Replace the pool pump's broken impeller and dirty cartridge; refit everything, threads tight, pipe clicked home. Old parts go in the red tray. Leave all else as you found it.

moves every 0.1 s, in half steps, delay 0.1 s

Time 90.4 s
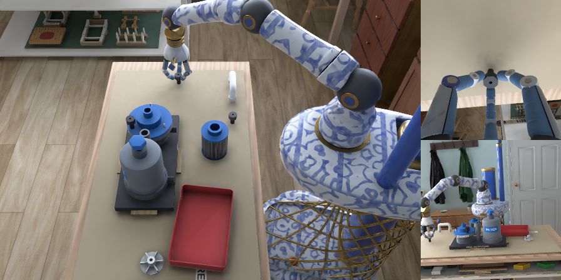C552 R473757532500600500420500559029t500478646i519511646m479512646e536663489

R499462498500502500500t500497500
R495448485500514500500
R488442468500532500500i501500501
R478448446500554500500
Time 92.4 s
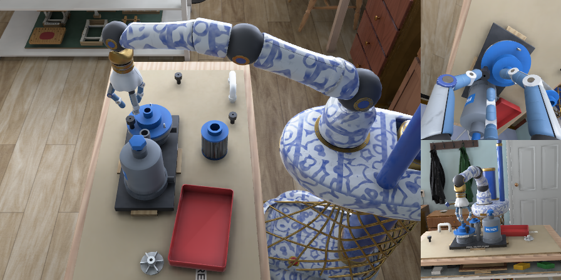C552 R443722459500600500600500491038t500473646i524513647m476514646e523650441

R492500482e491530465
R498498494499502503500e497506484
hold
R501500502500500500500
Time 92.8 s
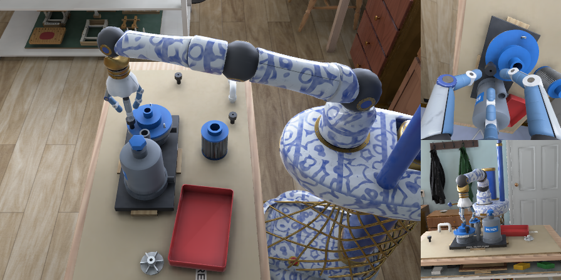C552 R442722455500600500598500480038t500473646i524513647m476514646e520656434

hold
hold
R501498502
hold
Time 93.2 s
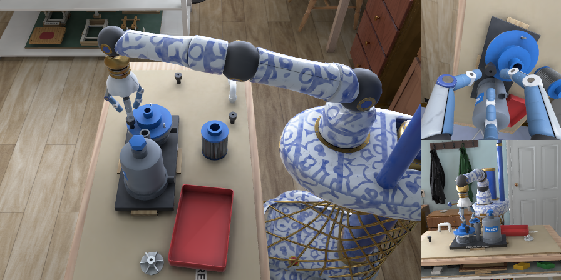C552 R442722455500600500598500480038t500473646i524513647m476514646e520656434

hold
R500516500
R501532502
R498536501
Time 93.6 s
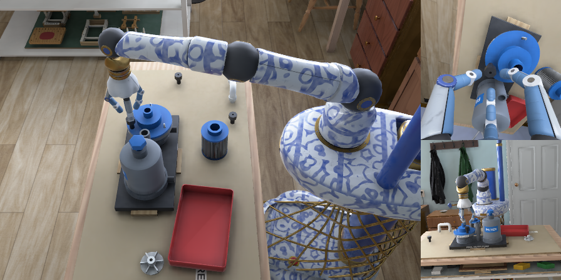C552 R442724456500600500598500480038t500473646i524513647m476514646e520657434

R500532500
R500518500
R500506500
hold
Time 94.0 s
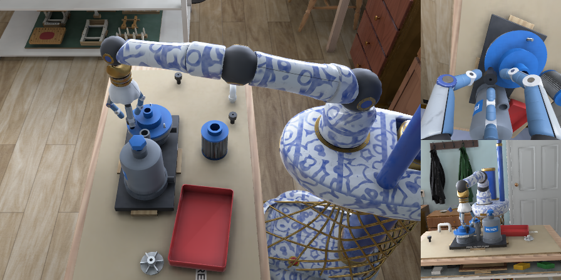C552 R442730456500600500598500480038t500473646i524513647m476514646e520659433

hold
R500504500t500502501i497499500m502499501
R500510500500498500500t500504501i495498500m503498501
R499508498t500504500i495497500m504498500
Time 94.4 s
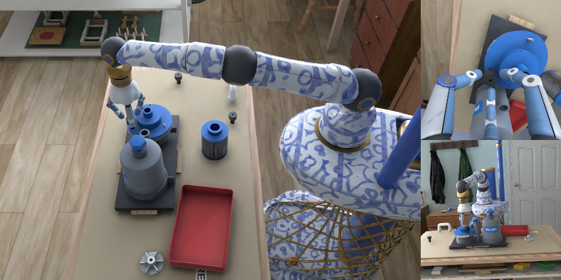C552 R442731456500600500598500480037t500474647i523513647m477513647e520659433

Rt500506500i495497500m505497500
R500498500t500506500i495497500m505497500
Rt500505500i495497500m505497500
Rt500501500i499500500m505497500
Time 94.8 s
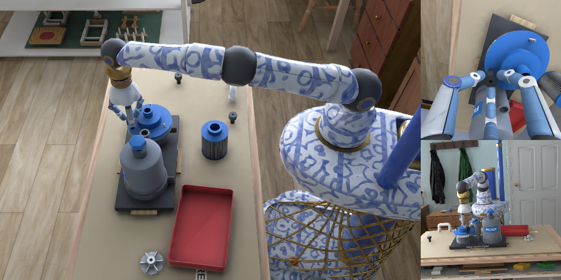C552 R441731456500600500598500480025t500480647i518510647m482511647e519660433

R500500500501496502500t500512494i485491492m514492492
R500500500501470502500t500523487i472484480m527484481
R500498500500442500500t500524486i470482478m529483478
R500498500500416500500t500521489i473485482m526485482
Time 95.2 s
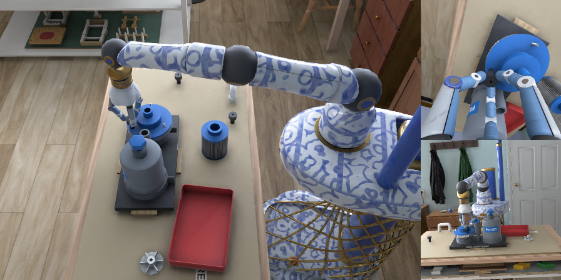C552 R441732456500600500600500503021t500482646i516509646m483510647e520659434

R502498499502398499500t500522488i472484480m528484480
R502496499503390501500t500525486i469483477m531482477
R502496499501388502500t500527483i466482473m533481473
R503496501500390500500t500528482i464481471m534480471
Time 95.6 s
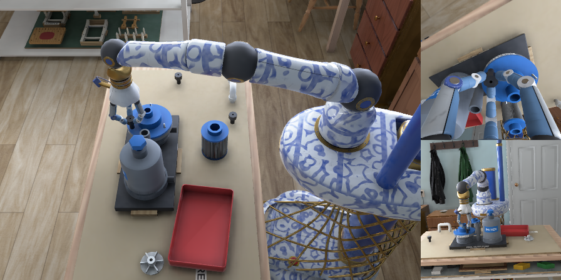C552 R441732455499600500566500575021t500482646i516508646m484510646e520657435

R503496501502390499500
R503496501502390499500t500528483
R503496501500390500500
R501496502500388500500
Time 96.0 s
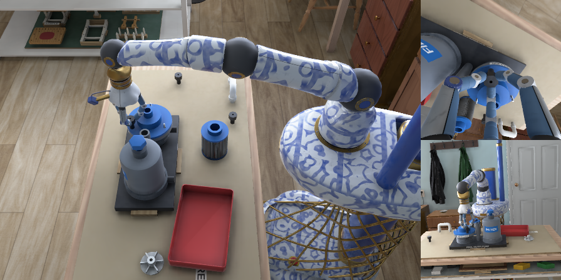C552 R441732455500600500499500600020t500482646i516508646m484510646e520657437

R501496502501390502500
R501496502501388502500
R501496502500390500500e501500504
R501496502502390499500
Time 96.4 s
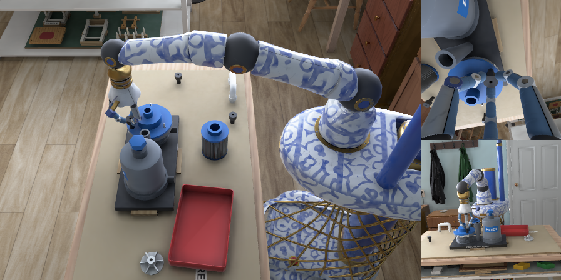C552 R441732455500600500424500565020t500482646i516508646m484510646e521655440

R501496502503390501500
R501496502501390502500
R499496503500390500500
R499496503502390499500
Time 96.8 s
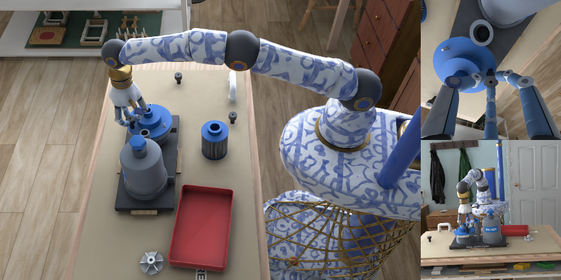C552 R442732455500600500401500486020t500482646i516508646m484510646e521654441

R499498503501388502500
R498498501501388502500i464483471m534479472
R498496501502388499500
R498496501502388499500
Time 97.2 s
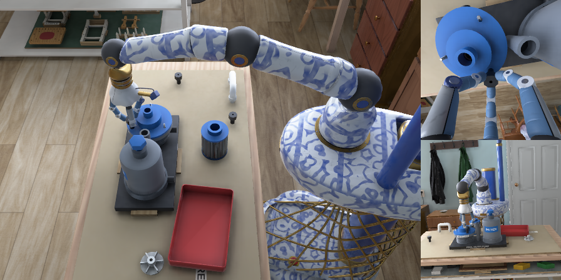C552 R442732455500600500445500416020t500482646i516508646m484510646e521654444

R498498501501390502500
R498498501501392502500
R497498499500390500500
R497498499500388500500
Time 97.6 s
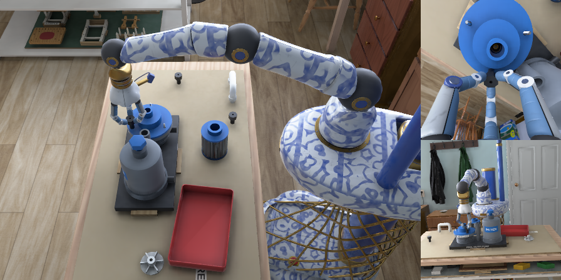C552 R442732455500600500526500403020t500482646i516509646m484510646e522654447

R497498499501388502500
R499498498501390502500
R499498498500396500500
R499498498500422500500
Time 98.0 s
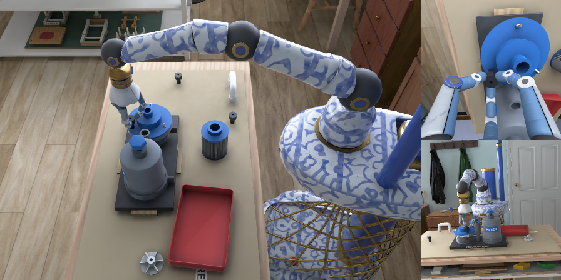C552 R441732455500600500590500456020t500482646i516509646m484510646e522654450

R501500497500448500500
R503502497500460500500e501512535
R501500497500468500500e504524558
R499498498500482500500
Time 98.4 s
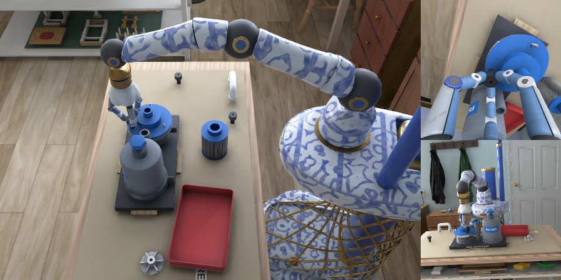C552 R441731455500600500600500498020t500482646i515509646m483509646e522657458

Re500510513
R501498497t500522488i470486480m529482479
Ri470486479
Rt500525486i467484476m532480475
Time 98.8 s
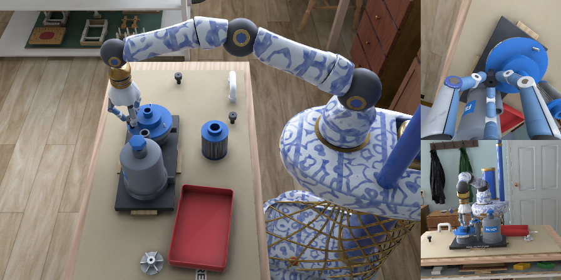C552 R441731455500600500600500500021t500482646i516509646m483509646e522659459

Rt500517492i477489486m522486486
R501498497500502500500t500505498i493497497m507496497
Rt500499500i501500500m499500500
R502498499500502500500t500499500i501501500m499501500
Rt500499500i501501500m499501500
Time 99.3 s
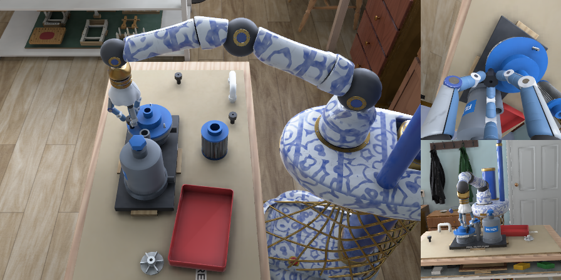C552 R441731455500600500600500499024t500480646i518510647m482510647e522658459

R500496500t500498499i501501499m498501499
R500494500500508500500t500497499i502502499m497501499
R500496500500532500500m498501500
R500498500500560500500t500499500
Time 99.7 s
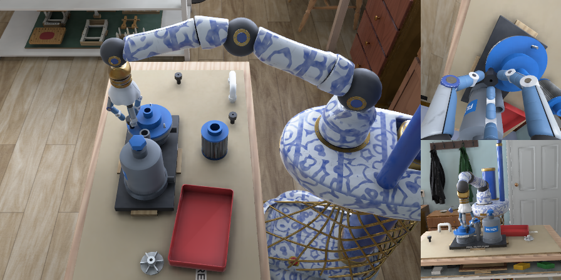C552 R441731455500600500600500493029t500477646i519511646m480511646e522658459

R500498500498586501500t500499500i501501500
R500498500498604501500
R502498499500610500500t500499501i501501501
R502500499500612500500t500499501
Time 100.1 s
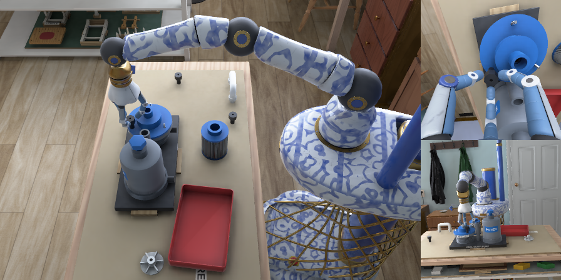C552 R441730455499600500565500424032t500476646i521512646m479512647e522656457

R500500500498610501500
R501498502497610499500
R501498502499612498500
R500500500500612500500
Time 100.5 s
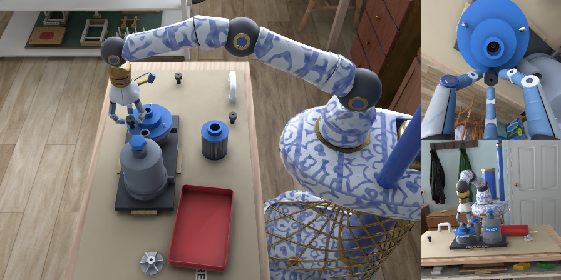C552 R441730455500600500497500400033t500475647i521513647m479512647e522655456

R500500500500610500500
R503500501498610501500
R500500500498612501500
R500498500499610498500
